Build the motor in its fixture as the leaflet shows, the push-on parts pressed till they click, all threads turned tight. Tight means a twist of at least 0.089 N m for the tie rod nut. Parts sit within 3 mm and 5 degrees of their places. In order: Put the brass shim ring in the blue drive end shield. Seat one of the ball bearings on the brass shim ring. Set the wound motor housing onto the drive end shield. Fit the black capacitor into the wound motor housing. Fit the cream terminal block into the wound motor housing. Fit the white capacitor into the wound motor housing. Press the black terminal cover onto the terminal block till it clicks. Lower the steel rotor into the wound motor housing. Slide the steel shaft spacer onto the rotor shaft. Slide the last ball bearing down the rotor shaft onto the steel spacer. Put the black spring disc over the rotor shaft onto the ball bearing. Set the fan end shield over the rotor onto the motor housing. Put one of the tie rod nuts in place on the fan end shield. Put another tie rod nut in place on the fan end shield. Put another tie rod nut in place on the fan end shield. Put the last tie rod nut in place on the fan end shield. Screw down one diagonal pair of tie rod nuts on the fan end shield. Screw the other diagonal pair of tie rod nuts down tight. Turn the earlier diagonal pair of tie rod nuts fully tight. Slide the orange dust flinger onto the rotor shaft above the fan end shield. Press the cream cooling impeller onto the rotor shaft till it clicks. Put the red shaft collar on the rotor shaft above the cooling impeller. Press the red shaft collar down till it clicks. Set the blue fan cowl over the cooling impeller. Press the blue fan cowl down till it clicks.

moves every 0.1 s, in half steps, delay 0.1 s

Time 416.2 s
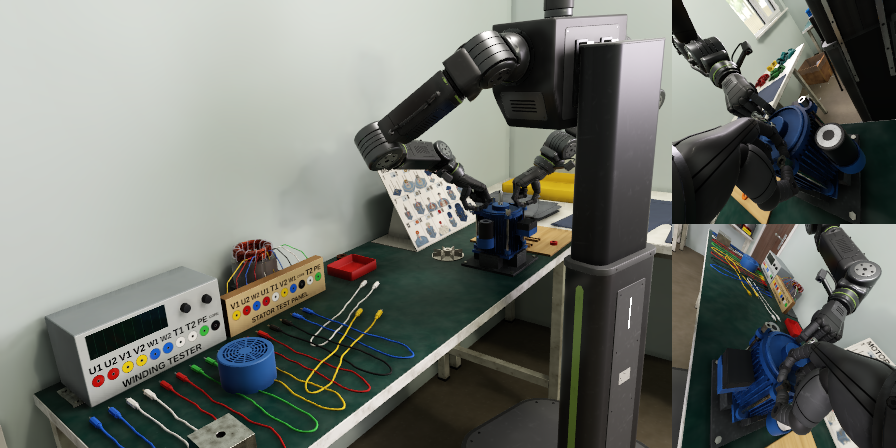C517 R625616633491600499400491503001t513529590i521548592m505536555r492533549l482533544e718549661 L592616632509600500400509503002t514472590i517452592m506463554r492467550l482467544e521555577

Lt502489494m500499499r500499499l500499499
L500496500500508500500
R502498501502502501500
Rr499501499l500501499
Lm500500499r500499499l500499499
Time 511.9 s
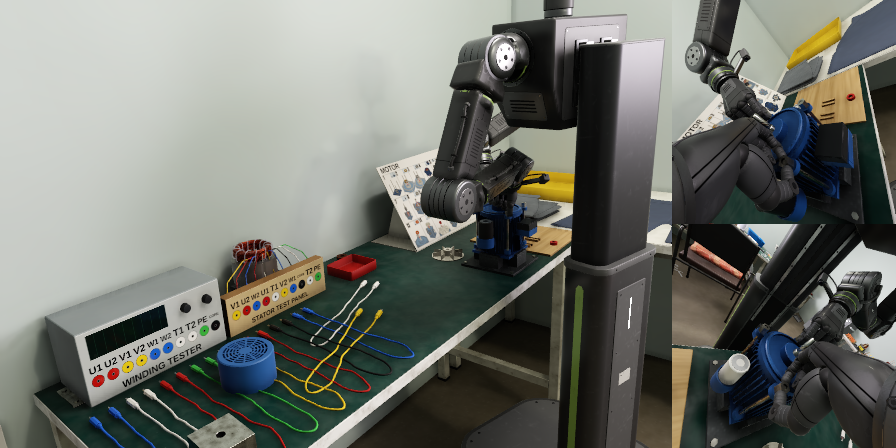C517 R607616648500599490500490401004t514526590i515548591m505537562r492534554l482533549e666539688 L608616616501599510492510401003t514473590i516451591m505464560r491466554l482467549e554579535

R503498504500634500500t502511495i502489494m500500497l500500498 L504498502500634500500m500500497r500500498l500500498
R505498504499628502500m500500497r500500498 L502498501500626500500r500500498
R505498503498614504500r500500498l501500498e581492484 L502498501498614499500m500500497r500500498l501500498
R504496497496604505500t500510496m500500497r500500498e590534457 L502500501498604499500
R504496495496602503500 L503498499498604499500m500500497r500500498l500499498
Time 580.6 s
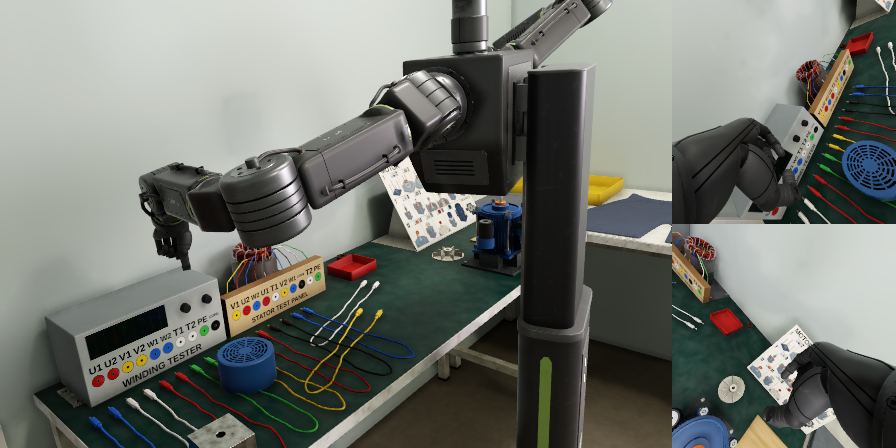C517 R588560647512599493418514556026t513513605i513565605m505537563r492534556l482533550e640483582 L422591490500600500536500407010t514477590i515444592m506464563r491466555l482467550e477542412

R475524523508550502500
R480524519506544501500
R486520515506536501500e404446538
R490518511504530500500e427466531
R492518507504526502500e452484525
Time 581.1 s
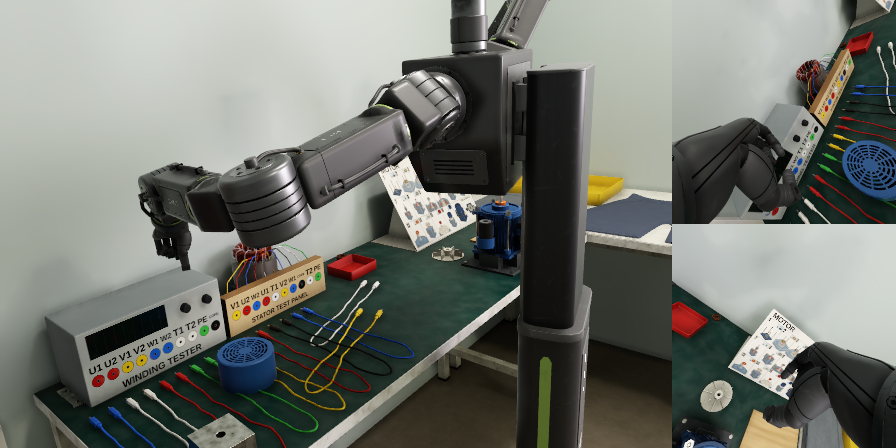C517 R582565652510599494444510582026t513513605i513565605m505537563r492534556l482533550e620467590 L422591490500600500536500407010t514477590i515444592m506464563r491466555l482467550e477541412

R491526505501532503500e525532521
R488534510504540502500e576574526
R487540518508548502500e590600535
R487546522513552502500e564598547
R485554517511554501500
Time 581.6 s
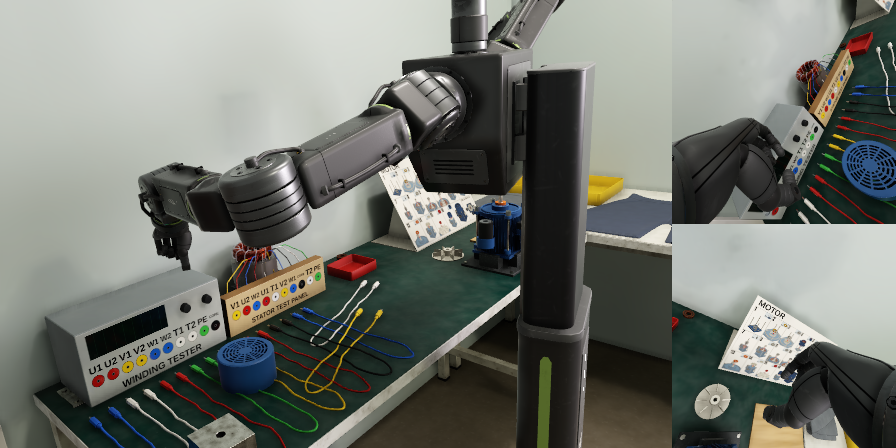C517 R580572654507600494467508594026t513513605i513565605m505537563r492534556l482533550e624475596 L423591490500600500536500407010t514477590i515444592m506464563r491466555l482467550e477541412

R485562513511554501500 L500500500
R488568507508554502500e493576565
R489574504508554502500e481574566
R493580501505554503500
R494586499505552503500
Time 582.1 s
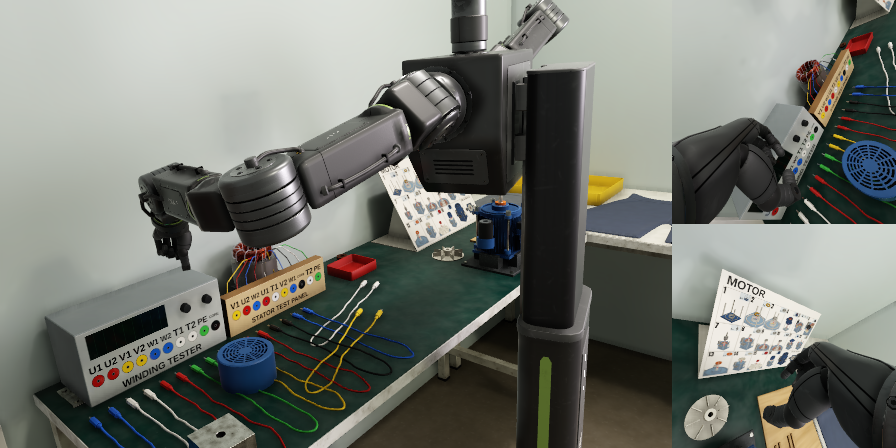C517 R577586656505600498506502600026t513513605i513565605m505537563r492534556l482533550e627492609 L422591490500600500536500407010t514477590i515444592m506464563r491466555l482467550e477541412

R493592496504552502500
R494598495504552502500
R495602491504554502500
R495604491504554502500
R496606489504552502500
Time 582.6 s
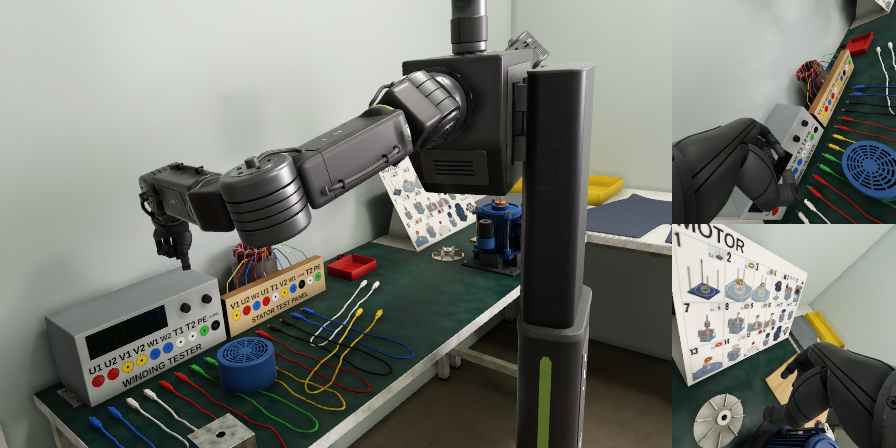C517 R575605656502600498540500592026t513513605i513565605m505537563r492534556l482533550e620511621 L422591490500600500536500407010t514477590i515444592m506464563r491466555l482467550e477542412

R496610489504552502500
R497614488502552501500
R497618488502552501500
R498612490501548503500
R500602491502540501500
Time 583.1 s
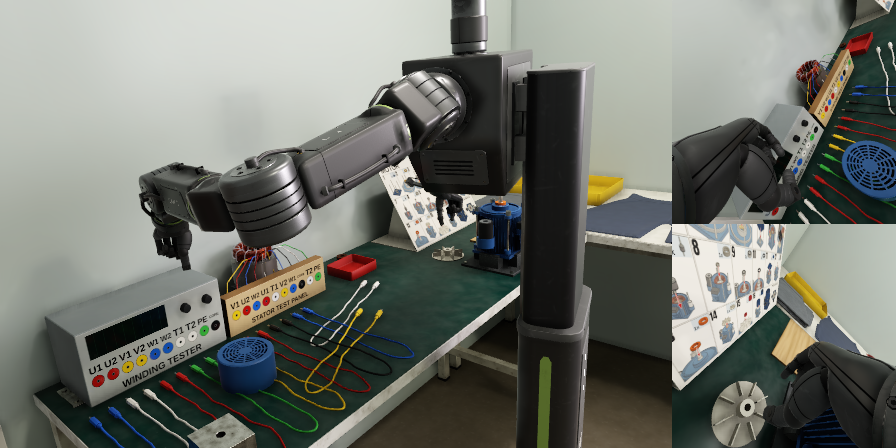C517 R574628654501600499572500570026t513513605i513565605m505537563r492534556l482533550e610533627 L422591490500600500536500407010t514477590i515444592m506464563r491466555l482467550e477541412

R501570494502528501500
R500538496
hold
hold
hold
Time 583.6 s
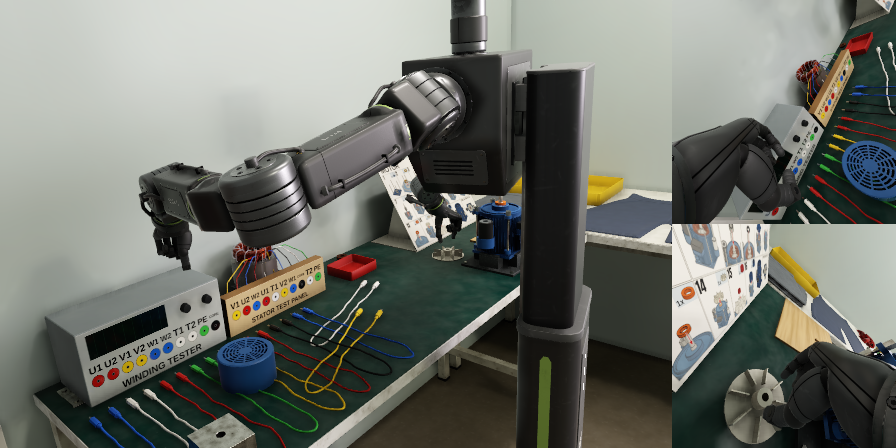C517 R574643653500600500584500554026t513513605i513565605m505537563r492534556l482533550e604545627 L422591490500600500536500407010t514477590i515444592m506464563r491466555l482467550e477541411

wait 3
R503518499e488508501
R503536499
R500546500499500502500
R502546501
R503538499
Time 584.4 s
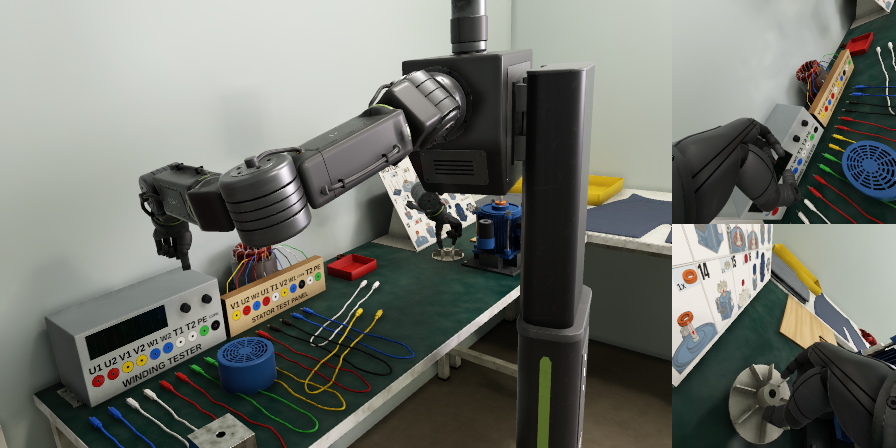C517 R574648653500600500584500554026t513513605i513565605m505537563r492534556l482533550e602548627 L422591490500600500536500407010t514477590i515444592m506464563r491466555l482467550e477541412

R503532499
R503520499
hold
hold
hold
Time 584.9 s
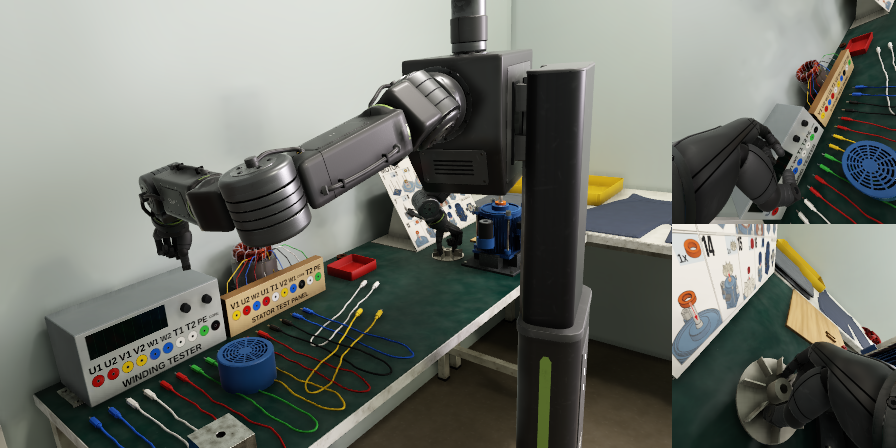C517 R574654653500600500584500554026t513513605i513565605m505537563r492534556l482533550e600552626 L422591490500600500536500407010t514477590i515444592m506464563r491466555l482467550e477541412

R501498498t500503500i500497500
Rt500506500i500495500
Ri500495500
Rt500505500i500495500
Rt500504500i500495500
Rt500504500i500495500
Rt500505500i500495500
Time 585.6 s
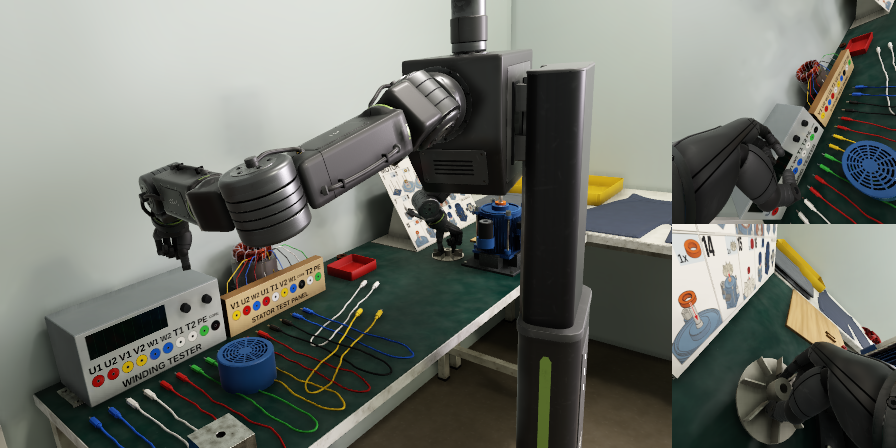C517 R574654653500600500584500554016t513520605i513558606m505537563r492534556l482533550e600552626 L422591490500600500536500407010t514477590i515444592m506464563r491466555l482467550e477541412

Rt500502500i500499500
Rt500507498i501492498m500500499r500500499l500500499
Rt501515496i502484495m500500497r500500497l500500498
R501496498t502521493i503478492l501500498
R501480498m500500497l501500498
R502460501500502500500t502522493m500500497r500500498l501501498
R507436504500504500500t501515496i503485496r500500498
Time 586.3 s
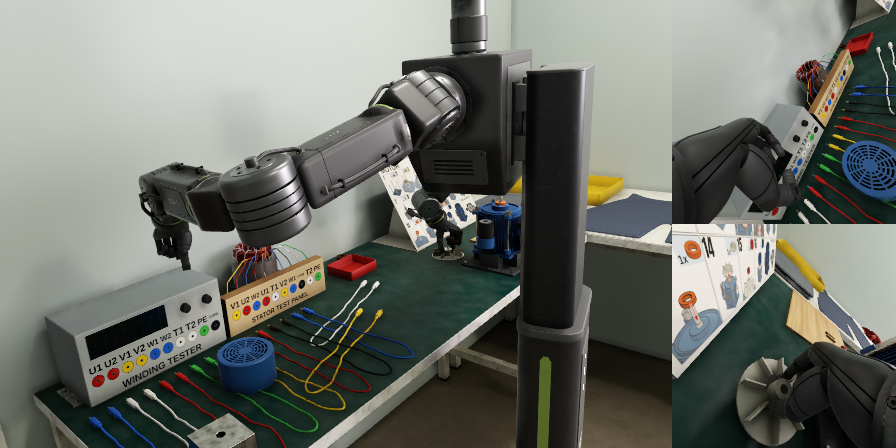C517 R574653653500600500584500554011t513522604i512555605m506537560r492534553l482533548e600551626 L422591490500600500536500407010t514477590i515444592m506464563r491466555l482467550e477541412

R513416506498508499500t500510498i501490498m500500497r500500498l500500498
R526398510498512499500i502489497r500500498l500500498
R538384518496516500500t501513497i502486496m500500497r500500498
R546376520496520500500t502516496i503484495r500500498l500500498
R551372518496522500500t502518494i503483494m500500498r500501498
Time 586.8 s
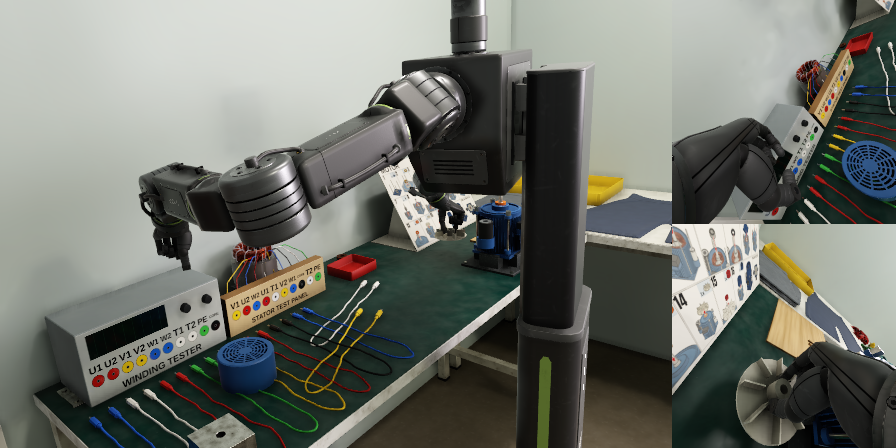C517 R577635655500600499587501549012t512522605i513555606m506537556r492534550l482534545e607538628 L422591490500600500536500407010t514477590i515444592m506464563r491466555l482467550e477541412

R552372512496526500500t502520494i503481493m500501498l500501498
R553372506496532500500t502522493i502479492e534394481
R549376495496538498500t502521493r499501499e518390482
R543382485495542497500e503386481
R532394476495544497500l500501500e492394480
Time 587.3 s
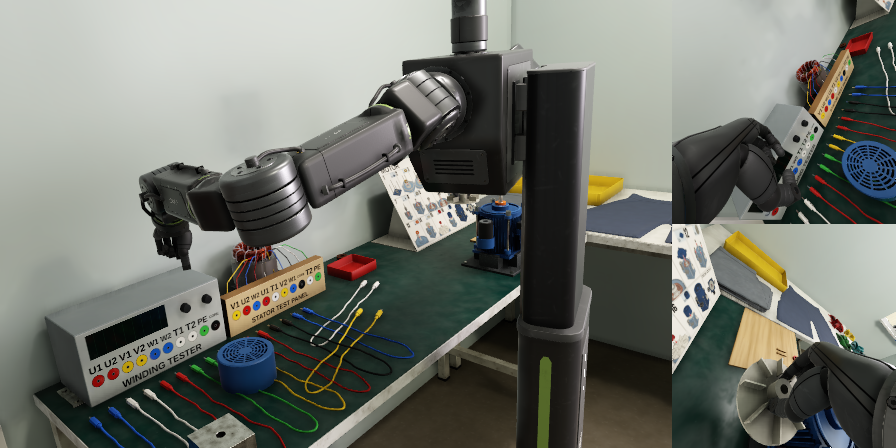C517 R588609658499600496595502530011t513523605i512555605m506538553r492535548l482535543e616516624 L423591490500600500536500407010t514477590i515444592m506464563r491466555l482467550e477541412

R527408468496546498500e486404480
R523422462496548498500e481414480
R520434459498550499500e474420481
R519448456499550497500e469428482
R518462453499548497500e461434483
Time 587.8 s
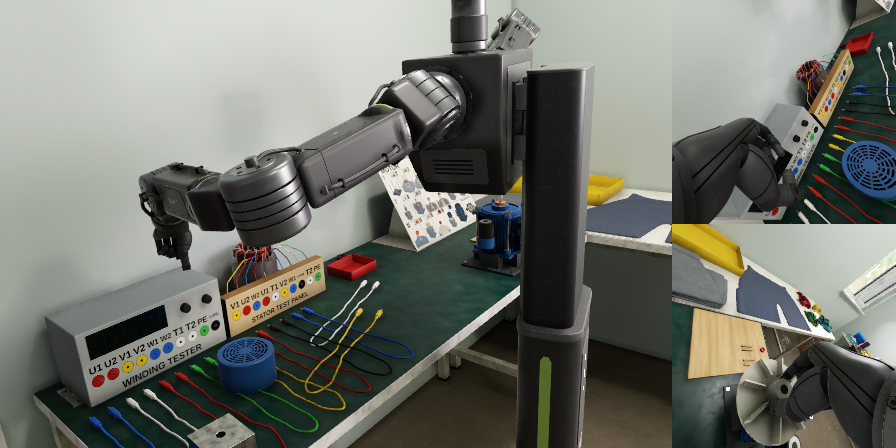C517 R594590651499600495600501497011t513523605i512555605m506538553r491535547l482535543e614495620 L422591490500600500536500407010t514477590i515444592m506464563r491466555l482467550e477541412

R525480450501548498500e458442486
R533500445503548499500e454450489
R548522439504550497500e462468495
R558540437506548496500e465484503
R559552444505542498500e455496514
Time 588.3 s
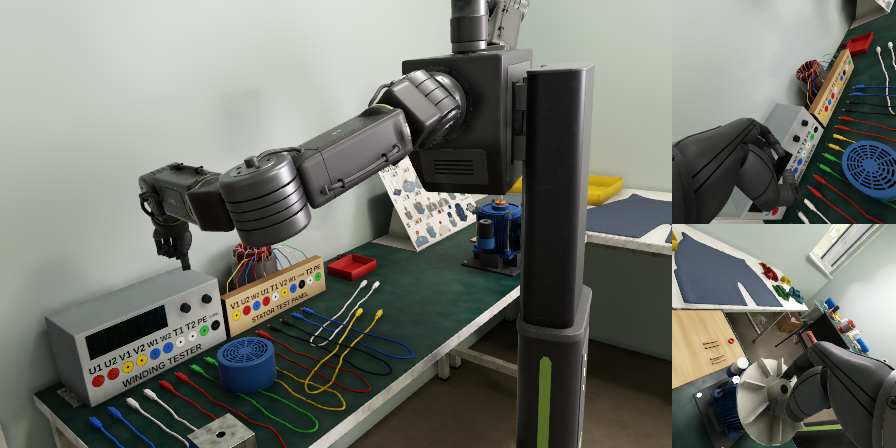C517 R600587641499600497593500463011t513523605i512555605m506538553r491535547l482535543e605483617 L422591490500600500536500407010t514477590i515444592m506464563r491466555l482467550e477541412

R551552454505534498500e447506523
R534538472503522499500e457508519
hold
R507504495
Rt502515495i503485495r500501499
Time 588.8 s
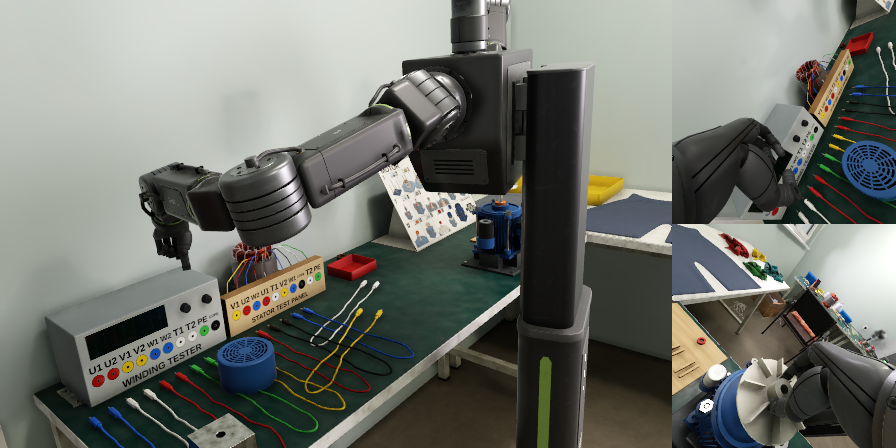C517 R608596633500600500582500443011t513523605i512555605m506538553r491535547l482535543e597483620 L422591490500600500536500407010t514477590i515444592m506464563r491466555l482467550e477541412

Rt501510497i501490497
hold
Ri501490497
hold
R501500498
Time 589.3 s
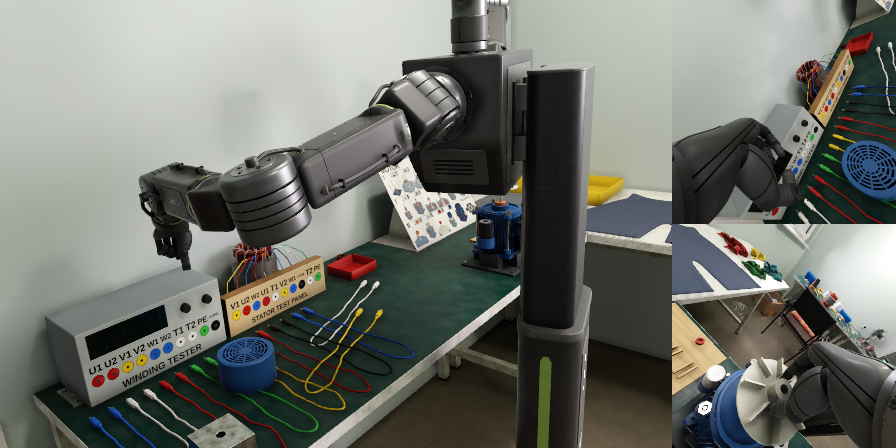C517 R609596632500600500582500443012t513522604i512555605m506538553r491536547l482535543e597483620 L422591490500600500536500407010t514477590i515444592m506464563r491466555l482467550e477541412

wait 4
R502500496
hold
hold
hold
R500504500502500496500e471502508
R500510500503500495500e446504514
R500518500e445510518
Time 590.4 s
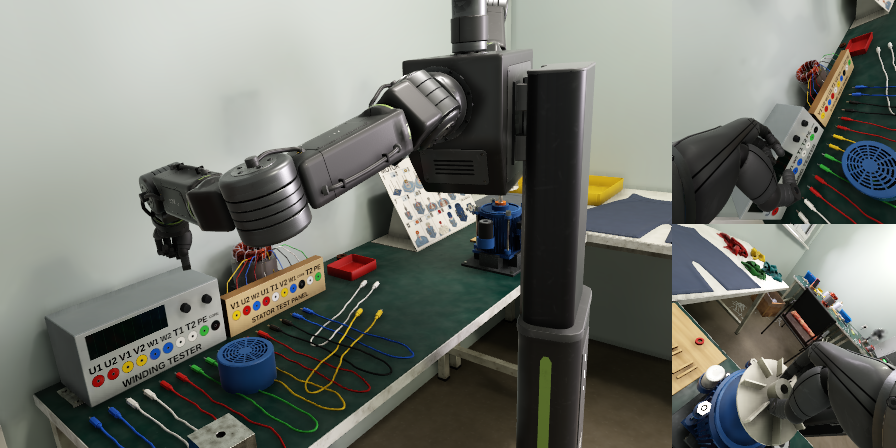C517 R609596632501600500582500443012t513522604i512555605m506538553r491536547l482535543e596483620 L423591490500600500536500407010t514477590i515444592m506464563r491466555l482467550e477541412

R501522498e461516516
R503530499503500499500e473524518
R503538499e474532521
R503542499e476536522
R501538498e477534520
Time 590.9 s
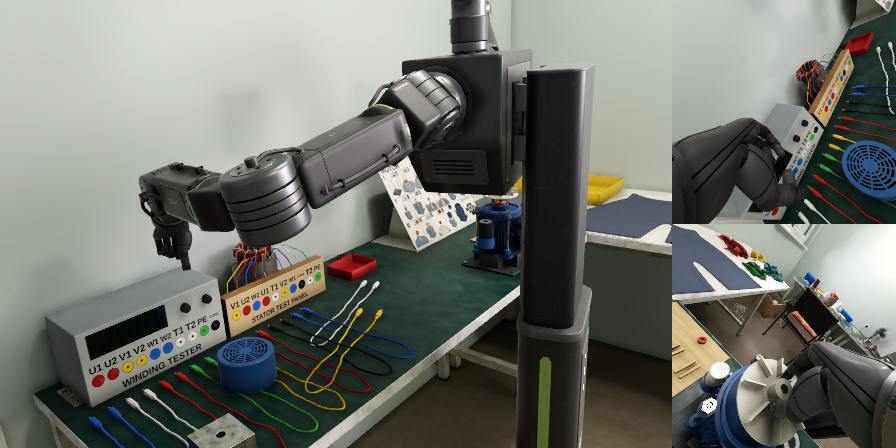C517 R609603632503600502582499443012t513522604i512556605m506538553r491536547l482535543e587487624 L423591490500600500536500407010t514477590i515444592m506464563r491466555l482467550e477541412

R501532498i502488497e483530516
R501528498i502489497e485526513
R501524498e486524511
R501530498499500502500t501512497i502488496e489528513
R502530501t501515497i502486496
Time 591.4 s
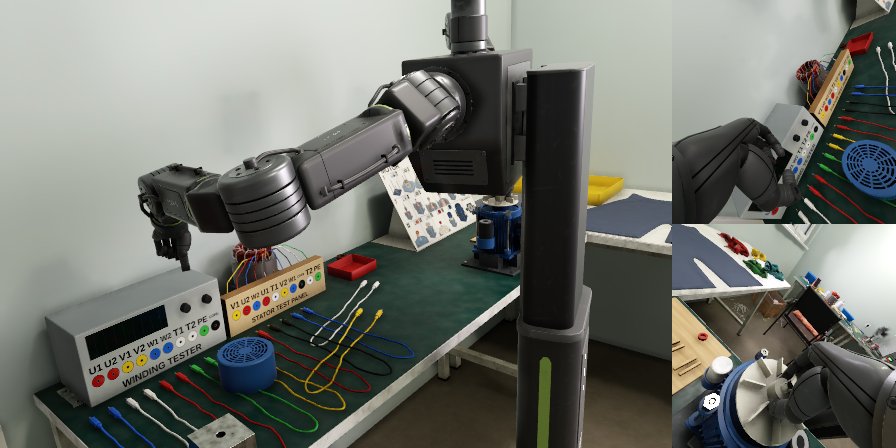C517 R609607632503600502582499443013t514522604i513555605m506538553r491536547l482535543e583492627 L422591489500600500536500407010t514477590i515444592m506464563r491466555l482467550e477541412

Rt500517496i502484495
R503520504t500519495i502482494
R503512504t501521494i503480493
R501502503t501522494i503479493
R502494501t501522493
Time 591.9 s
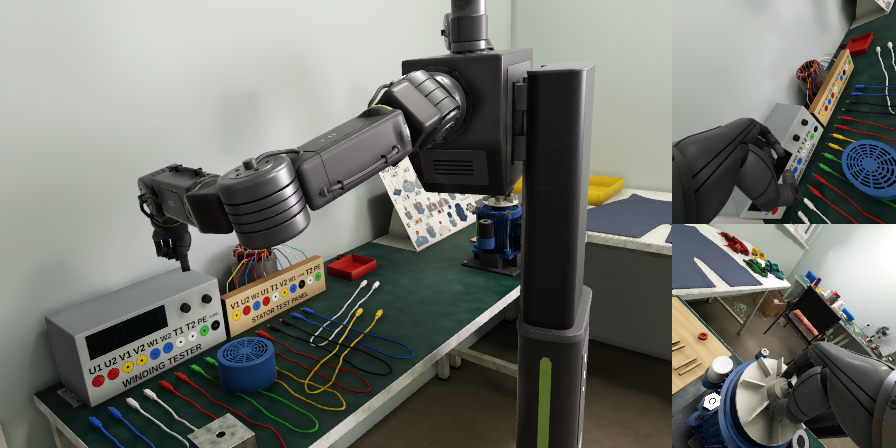C517 R609607632503600502582499443012t514522604i514555605m506538553r491536547l482535543e582493627 L422591490500600500536500407010t514477590i515444592m506464563r491466555l482467550e477541412

R502494501
hold
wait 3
Rt501516495i502483494
Rt501505499i501494499
R501496498t500499500i500501500
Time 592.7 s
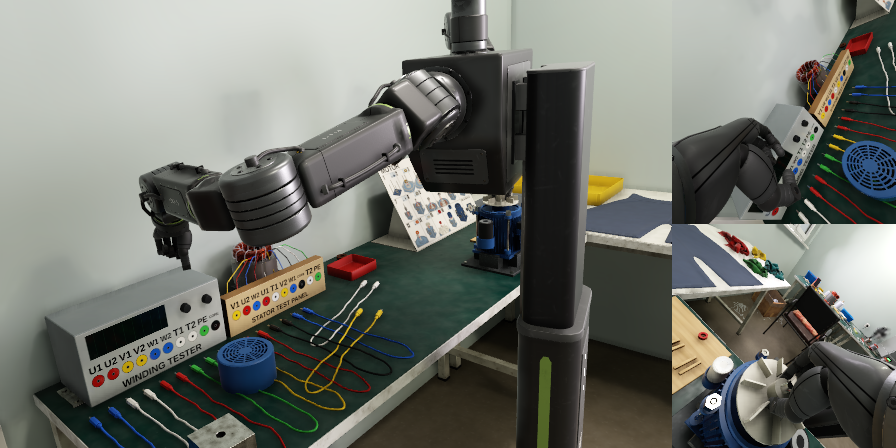C517 R609607632502600501582499443012t513523604i512555605m506538553r491536547l482535543e582492627 L422591490500600500536500407010t514477590i515444592m506464563r491466555l482467550e477541412

Rt500499500
Rt500498500i500502500
Rt500498500i500502500
Rt500495500i500505500m500500501r500499501l500499501
Rt500494500i500507500m500499505l500500502
Rm500498506r500498505l500499503
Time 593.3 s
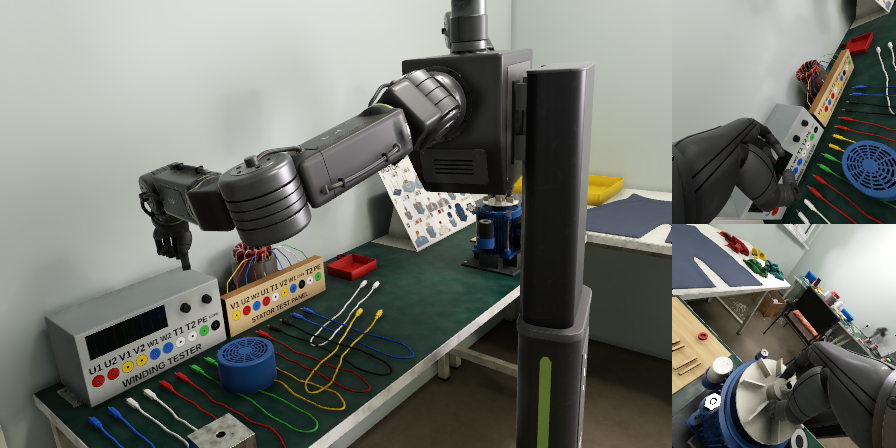C517 R609606632502600502582499443017t513519604i513560606m506538553r491536547l482535543e582491626 L422591490500600500536500407010t514477590i515444592m506464563r491466555l482467550e477541412

Ri500503500m500499506r500499504l501498505
Rm500500505
Rr500500502l500500502
R503496499r500500502l500500501
R503484499l500500501
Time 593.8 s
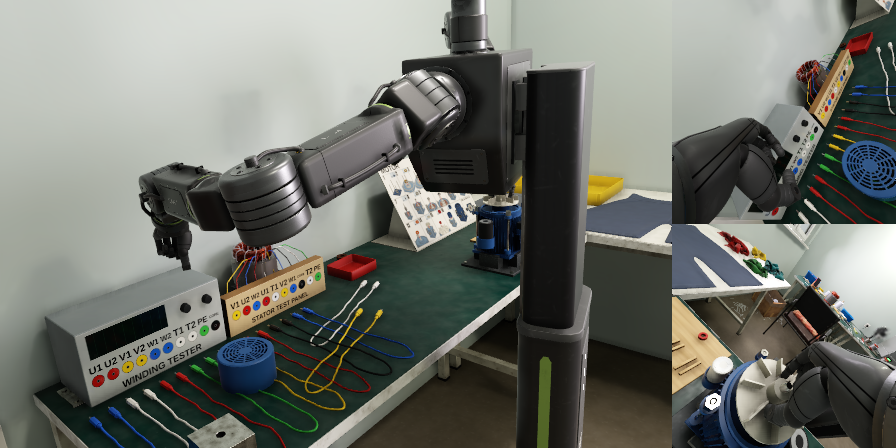C517 R609606632502600502582499443024t513514604i513565606m506536561r491534552l482533548e582491626 L422591490500600500536500407010t514477590i515444592m506464563r491466555l482467550e477541412

R501470498r500500502
R501460498
R501458498r500500502l501500501
R503470499
hold
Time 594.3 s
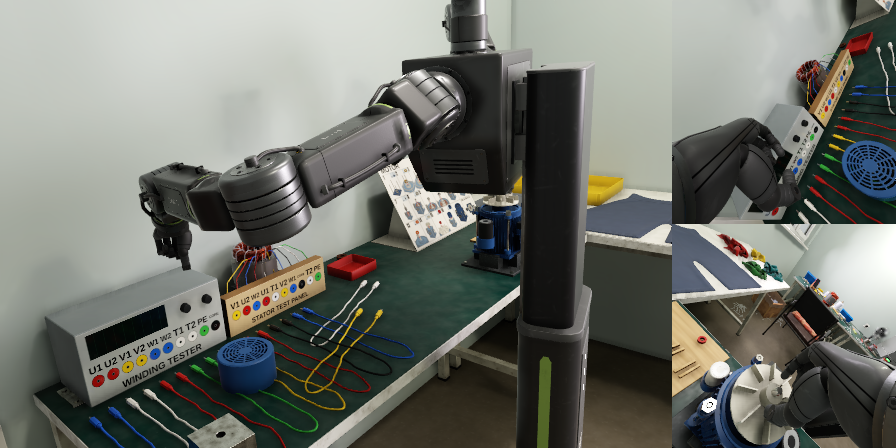C517 R609601632502600502582499443024t513514604i513565606m506537562r492534554l482533549e583486624 L422591490500600500536500407010t514477590i515444592m506464563r491466555l482467550e477541412

Rm499500501
hold
hold
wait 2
Rt500497500i500503500m500500503
Rt500490501i501511501m499504519
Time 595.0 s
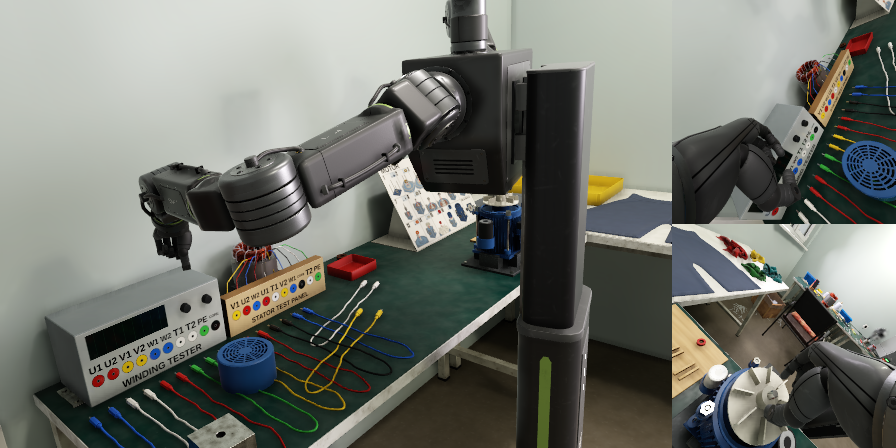C517 R609599632502600502582499443024t513514604i513565606m505537562r492534555l482533550e583485623 L422591490500600500536500407010t514477590i515444592m506464563r491466555l482467550e477541412

Rt500482500i504519500m499524537
Rt500479498i504519498m501544537
Rt500484498i505512498m502546524
Rm500534507
hold
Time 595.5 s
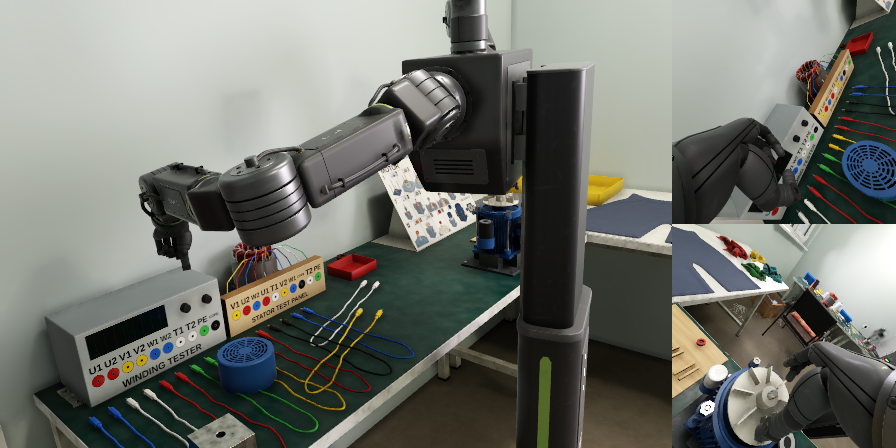C517 R609599632502600502582499443068t513495604i517585605m505565603r492534555l482533550e583485623 L422591490500600500536500407010t514477590i515444592m506464563r491466555l482467550e477541412

hold
hold
R501466498
R501434498
R501410498
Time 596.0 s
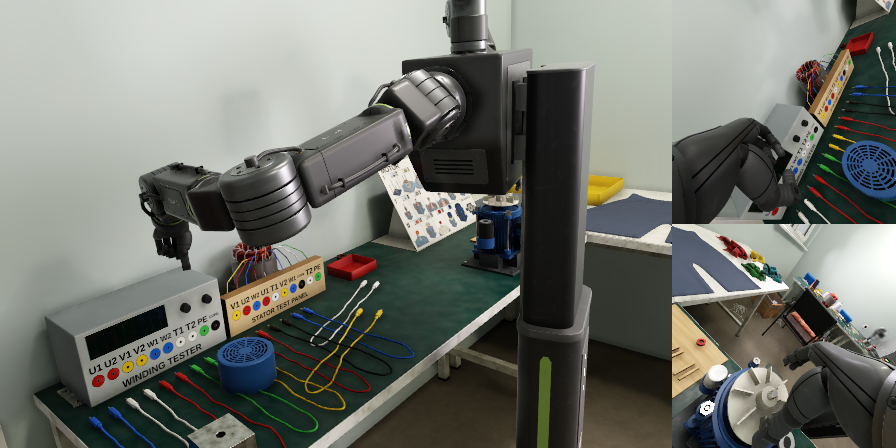C517 R609598632502600501582499443081t513489603i520589604m505589605r492534555l482533550e583484622 L422591490500600500536500407010t514477590i515444592m506464563r491466555l482467550e477541412

R502410496
R502436496
hold
hold
R502498501
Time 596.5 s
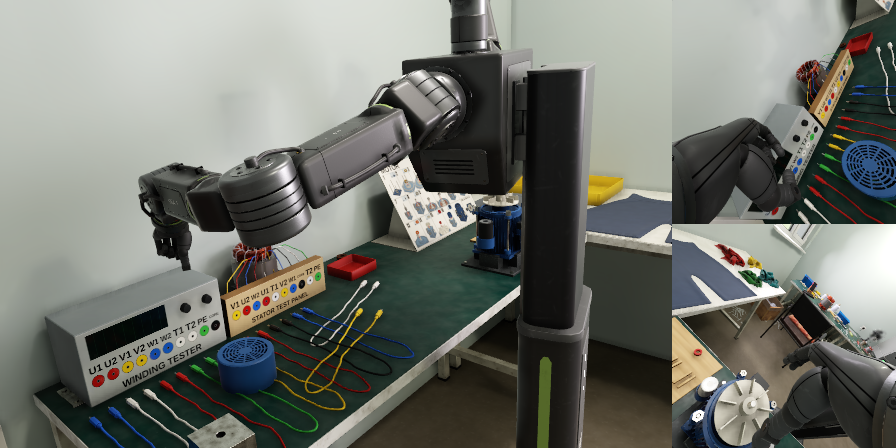C517 R609583632502600502582499443081t513489603i520589604m505589605r492534555l482533550e584472613 L422591490500600500536500407010t514477590i515444592m506464563r491466555l482467550e477541412

hold
hold
hold
R547514500499486502500t500503501i500494501m500497500
R590530502497472505500t500508501i500488501m500492500
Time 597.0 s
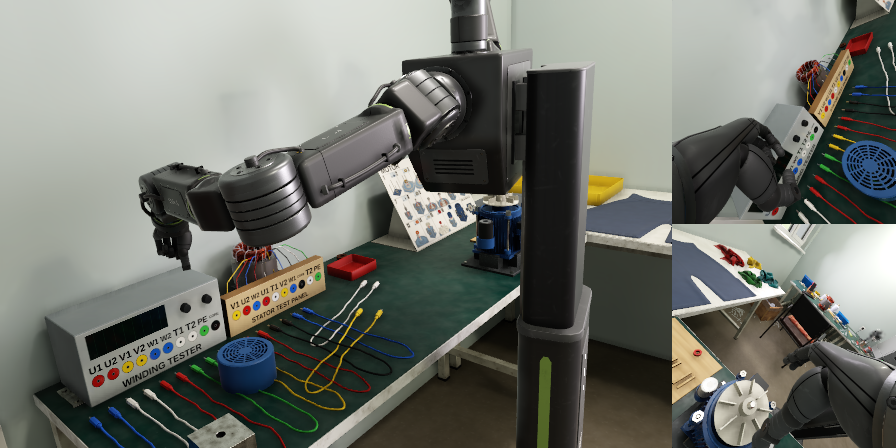C517 R609582632502600502582499443081t513489603i520589604m505589605r492534555l482533550e584472613 L422591490500600500536500407010t514477590i515444592m506464563r491466555l482467550e477541412

R626540502496460505500t500511501i500486501m500488500e529532523
R638542501498454504500t500512500i500488500m500488500
R640538500500450500500t500511500i500488500m500488500
R635534501501450498500t500512500i500489500m500488500
R618526500501456498500t500508500i500495500m500489500
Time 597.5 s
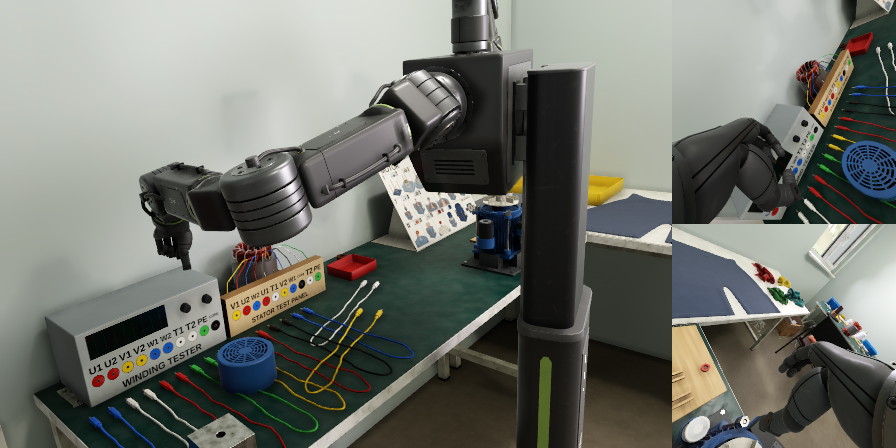C517 R635591633499600500595501470054t513505604i520569605m505573605r492534555l482533550e590478618 L423591490500600500536500407010t514477590i515444592m506464563r491466555l482467550e477541412

R599520502501462498500t500506500i500496500m500495500e477564542
R587516500501466498500t500504500m500496500e439592557
R581514502500466500500t500504500e413632564
R582514505500464500500t500501500m500499500e437638556
R585514508500460500500t500507499i500495499m500496499r500500499l500500499e483620539
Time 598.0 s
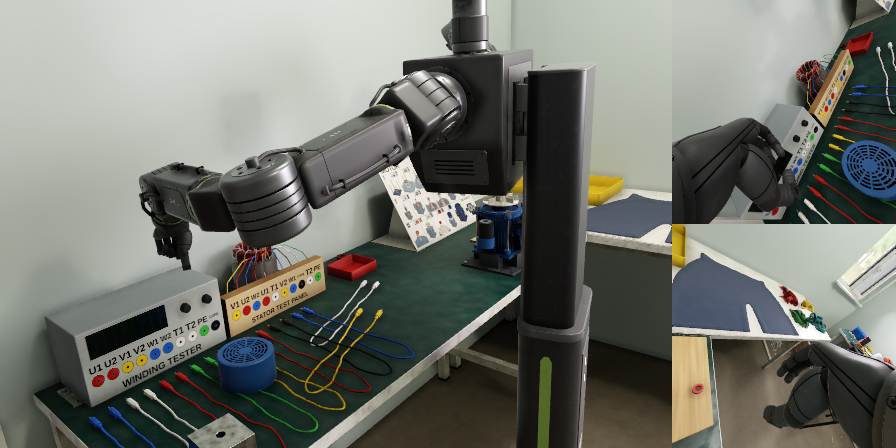C517 R654595634500600500600500497037t513514604i520564605m505564605r492534555l482533550e583494627 L422591490500600500536500407010t514477590i515444592m506464563r491466555l482467550e477541412

R588514516501454498500t500501500i500499500m500499500r500499500l500499500e537586520
R584520523503452499500t500501500r500500501e563558508
R565530536503450499500i500502500m500502500r500500501l500500501e569536500
R536548549503450499500e562528497
R496570563501450498500i500501500e554524495
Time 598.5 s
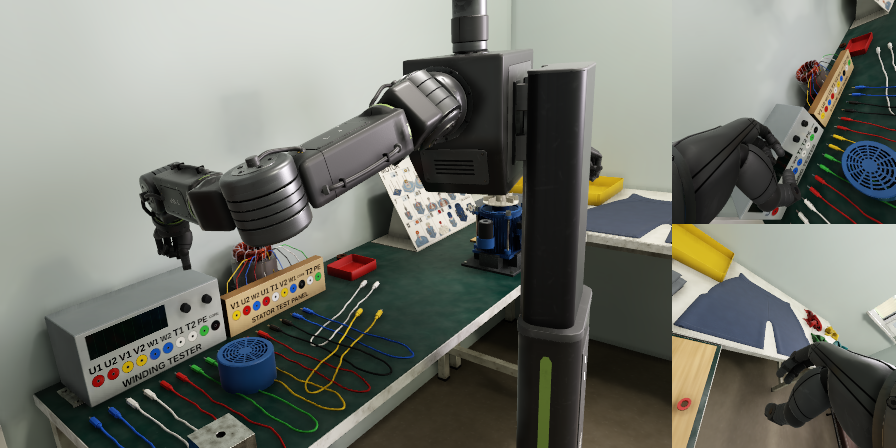C517 R669599638499600500597501526034t513516604i520562605m505563605r492534556l482532550e588512632 L423591490500600500536500407010t514477590i515444592m506464563r491466555l482467550e477541412

R468590566501452498500e547524494
R451602563503452499500e548528492
R450604553502452501500e554538491
R455596542502450501500e558536486
R463586531502450501500e565536481
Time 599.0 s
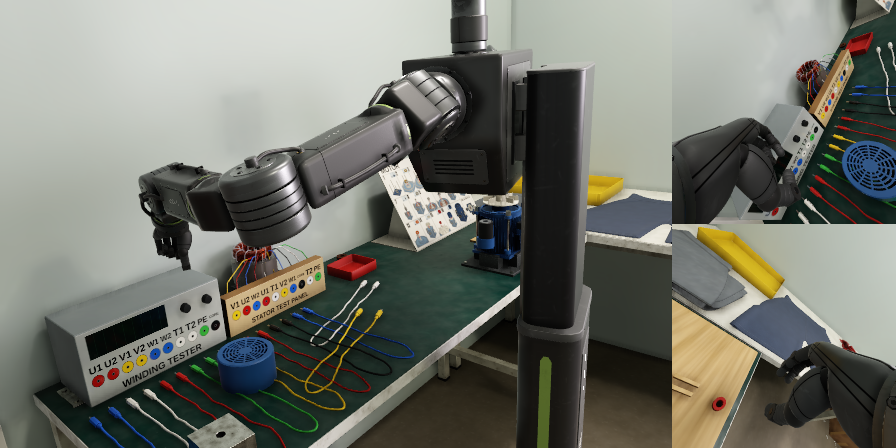C517 R663620652500600499579500561035t513516604i520563605m505564605r492534556l482533550e599518631 L422591490500600500536500407010t514477590i515444592m506464563r491466555l482467550e477541412

R471574524502450501500e568538475
R479566516502450501500e568538475
R483560512502450501500
R488556507502450501500
R492552503500450500500
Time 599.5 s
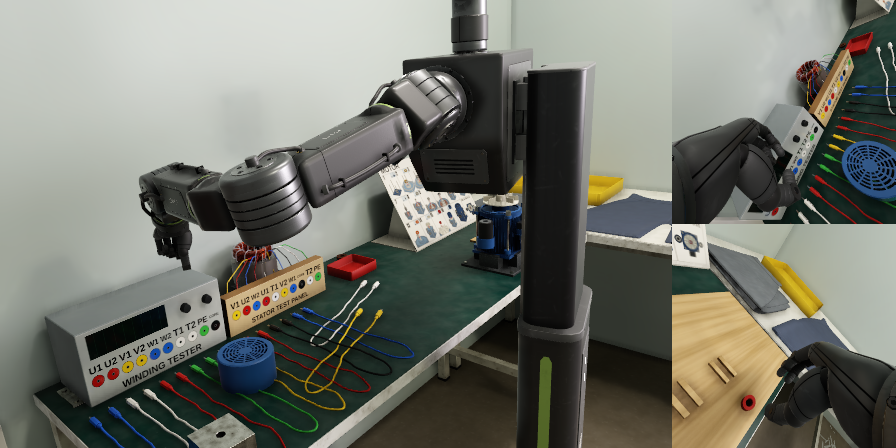C517 R658635656500600500552500586035t513516604i520563605m505564605r492534556l482533550e613526626 L423591490500600500536500407010t514477590i515444592m506464563r491466555l482467550e477541412

R496542500500456500500
R499526497502472501500
R499510497502486501500
hold
hold
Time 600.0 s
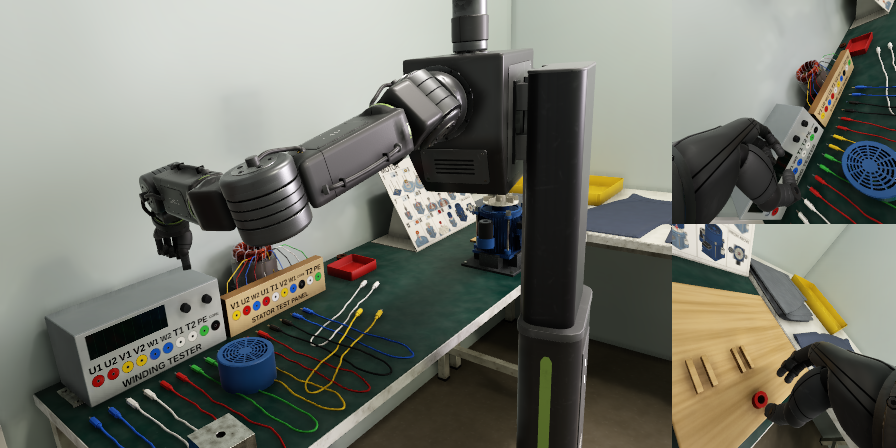C517 R657642657500600500530500595035t513516604i520563605m505564605r492534556l482533550e620533622 L423591490500600500536500407010t514477590i515444592m506464563r491466555l482467550e477541412

hold
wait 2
R501520498
R501538498500502500500
R501548498
R501546498
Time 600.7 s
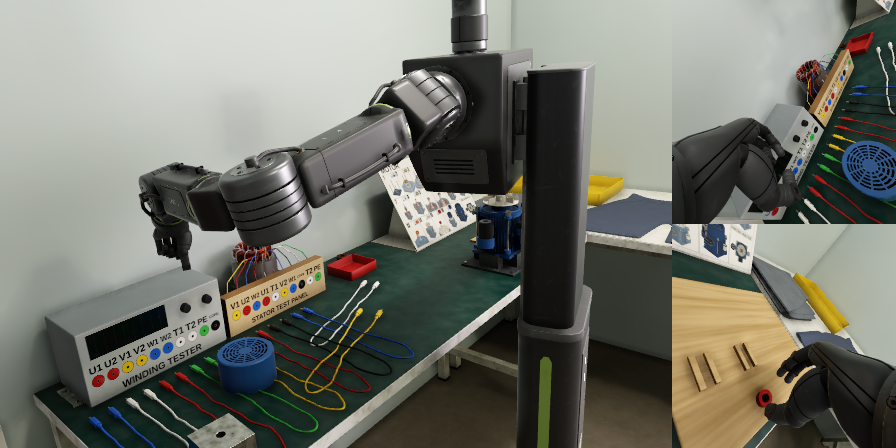C517 R657646657500600500530500595035t513516604i520563605m505564605r492534556l482533550e622535620 L422591490500600500536500407010t514477590i515444592m506464563r491466555l482467550e477541412

R501540498
R501532498
R501520498
hold
hold
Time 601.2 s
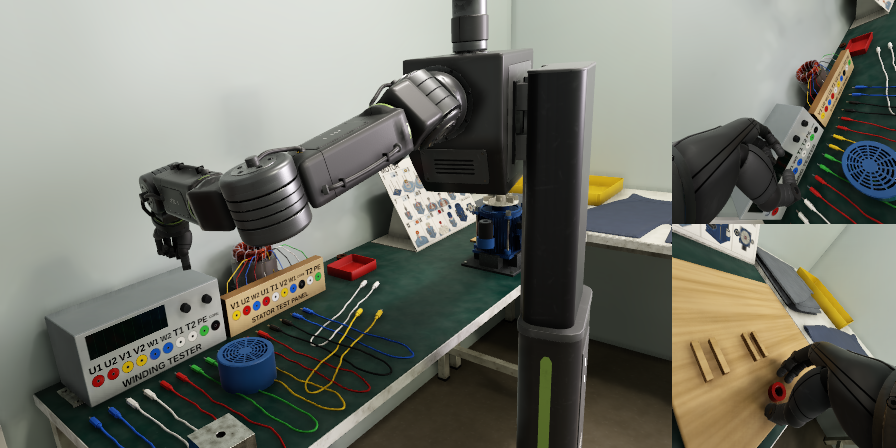C517 R657653657500600500531500595035t513516604i520563605m505564605r492534556l482533550e626543616 L423591490500600500536500407010t514477590i515444592m506464563r491466555l482467550e477541412

hold
Rt500503500i500497500m500498500
Rt500505500i500495500m500496500
hold
Rt500505500i500495500m500496500
Rt500504500i500495500m500496500
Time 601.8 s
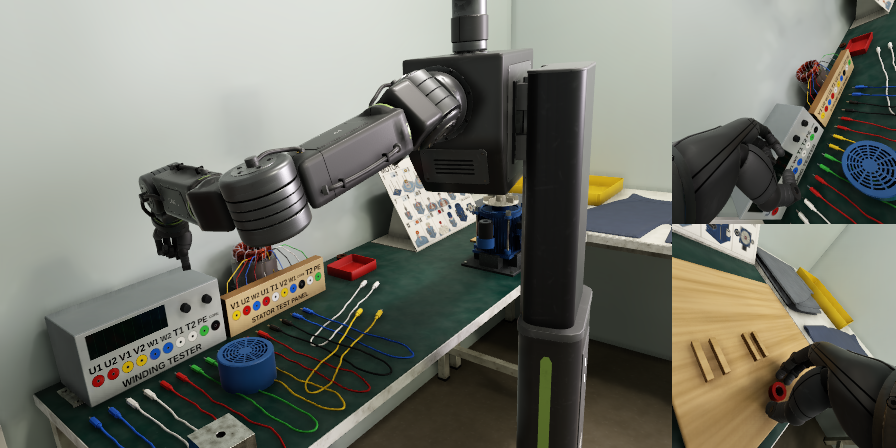C517 R657653657500600500531500595029t512519604i520559605m505560605r492534556l482533550e626543616 L422591490500600500536500407010t514477590i515444592m506464563r491466555l482467550e477541412

Rt500505500i500495500m500496500
Rt500505500i500495500m500496500
Rt500505500i500495500m500496500
Rt500506500i500495500m500496501
Rt500506500i500494500m500496501
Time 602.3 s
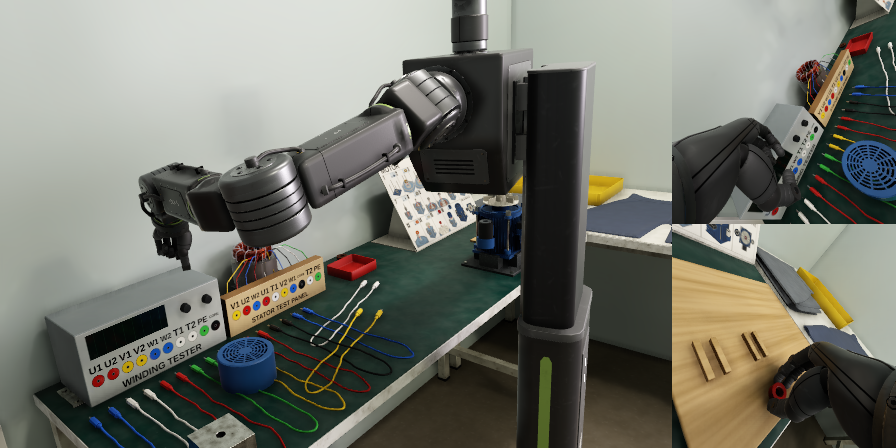C517 R657653656500600500531500595019t512522605i520552606m505554605r492534556l482533550e626543616 L422591490500600500536500407010t514477590i515444592m506464563r491466555l482467550e477541412

Rt500501500i500499500m500495500
Rt501511497i499495498m500496498r500500499l500500499
Rt502520493i498491496m500493496r500500497l500500498
Rt503528489i498488495m500490494l501500498
R503500499t503526490l501500498
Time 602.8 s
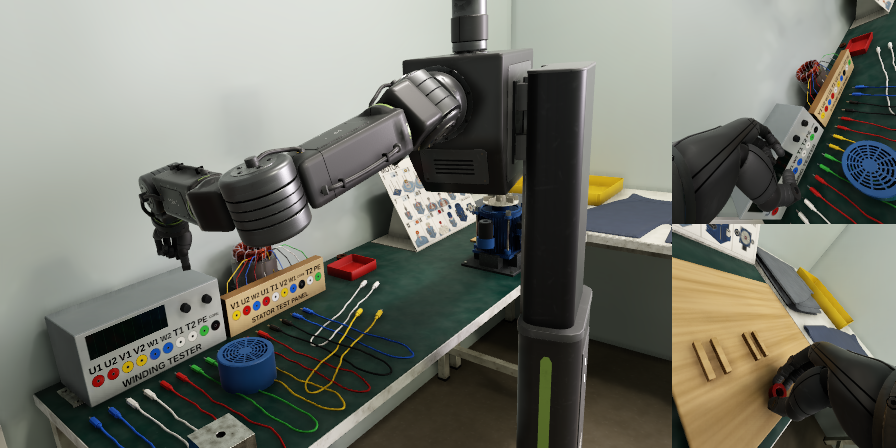C517 R657653657500600500531500595015t512524605i520550605m505552605r492534554l482533549e626543616 L422591490500600500536500407010t514477590i515444592m506464563r491466555l482467550e477541412

R503484499i497488495m499488494r500500498l501501498
R501462498500502500500r500500498
R498434499500510500500r500500498l500500498
R493412496499520502500
R487400494496530503500i498487495m501488495r500500498l500500498
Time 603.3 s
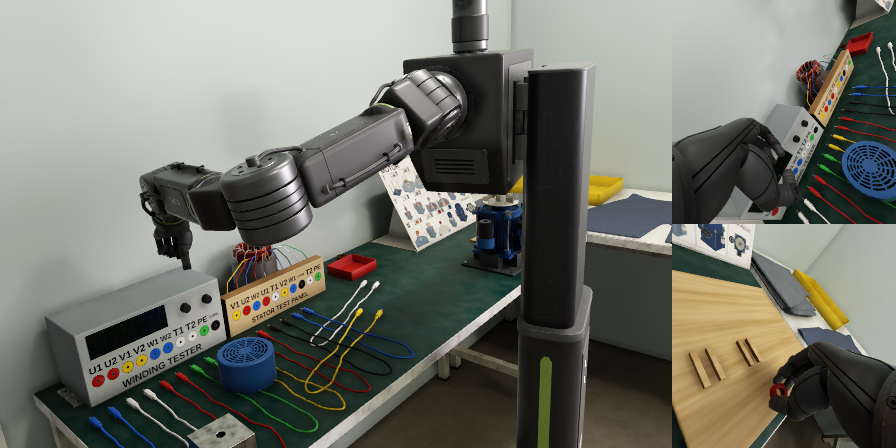C517 R657648657500600500532500595014t512525604i520550605m504552605r492534552l482534547e624538619 L423591490500600500536500407010t514477590i515444592m506464563r491466555l482467550e477541412

R482396491496540503500e420406550 Le501500498
R478400489495544502500
R478402487495548502500r500501498l500501498
R475408483495548502500
R473416482496548500500
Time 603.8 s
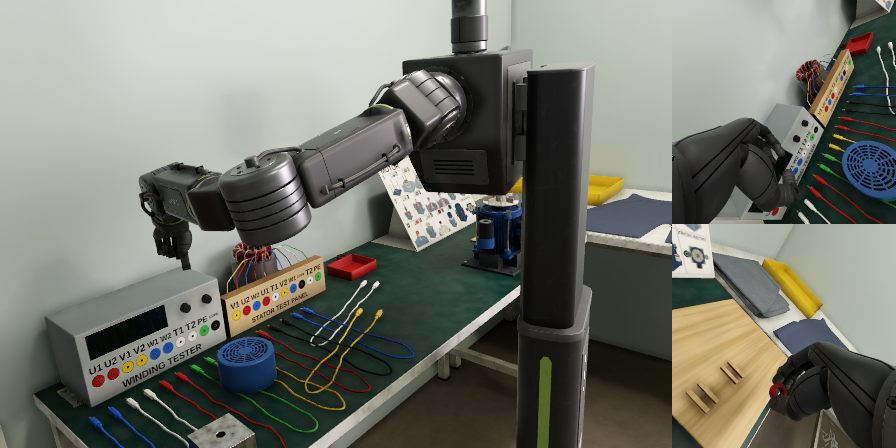C517 R653625655498600498559503581014t512525604i521550605m506553605r492534549l482534544e607519629 L422591490500600500536500407010t514477590i515444592m506464563r491466555l482467550e477541412

R467424482496548500500e422434509
R464430482496548500500t504524490r500501499l500501499e415440505
R460436481496548500500e414452503
R457442479496548500500e414456498
R456450476496548500500e416462495
